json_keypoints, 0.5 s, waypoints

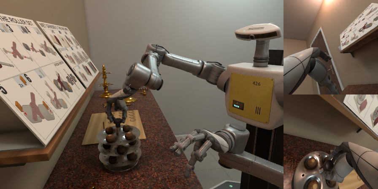R 734 -205 216, 0 0 -100, 54 -84 0, 38, tips 14 23 134, 25 78 136, 7 78 135, -10 44 67. L 722 214 237, 89 2 -46, -44 -23 -87, 104, tips 9 10 133, 25 -111 135, 7 -113 136, -11 -44 71. Base. Camera 1027 575 558, -46 -85 -27, -87 49 -5
{"right": {"points": [733.8, -204.3, 336.1, 718.0, -180.4, 216.0, 749.8, -229.3, 216.2], "thumb": [14.1, 23.5, 133.9], "index": [25.4, 78.3, 135.6], "middle": [6.7, 77.7, 135.3], "ring": [-10.2, 43.7, 66.5]}, "left": {"points": [615.8, 211.4, 291.6, 695.1, 199.8, 183.0, 749.7, 228.4, 290.3], "thumb": [8.7, 10.3, 132.6], "index": [25.4, -110.9, 135.4], "middle": [6.5, -113.2, 135.6], "ring": [-10.7, -43.7, 71.0]}, "base": [0.0, 0.0, 0.000]}

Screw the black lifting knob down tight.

{"right": {"points": [734.2, -206.2, 336.1, 704.2, -207.2, 216.2, 763.2, -204.7, 216.0], "thumb": [14.6, 23.9, 134.1], "index": [26.2, 77.6, 135.5], "middle": [6.6, 77.6, 135.3], "ring": [-10.8, 43.6, 70.7]}, "left": {"points": [615.6, 210.3, 292.4, 694.7, 199.1, 183.5, 749.5, 227.6, 290.7], "thumb": [8.6, 10.3, 133.1], "index": [26.1, -112.8, 134.6], "middle": [6.1, -112.7, 135.8], "ring": [-10.7, -43.6, 70.8]}, "base": [0.0, -0.1, 0.000]}
